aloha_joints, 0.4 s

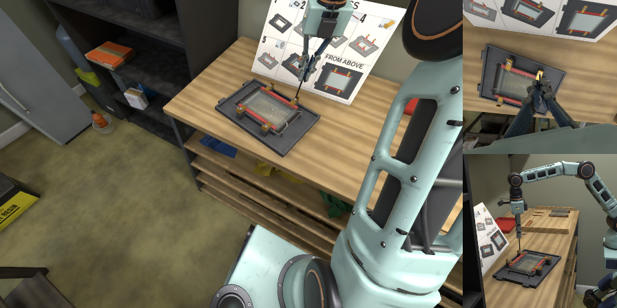R joints -21 31 7 69 -3 81 5, 540 236 1031, -1 0 -100, 38 -93 0, 4. Torso joints 271. Base. Head 30 58. Camera -21 170 1393, 46 27 -85, 51 -86 0
[-0.363, 0.541, 0.114, 1.205, -0.059, 1.408, 0.085, 0.03, 0.271, 0.000, 0.000, 0.000, 0.530, 1.014]

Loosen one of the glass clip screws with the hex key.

[-0.467, 0.530, -0.054, 1.217, 0.027, 1.397, 0.913, 0.00, 0.271, 0.000, 0.000, 0.000, 0.530, 1.014]
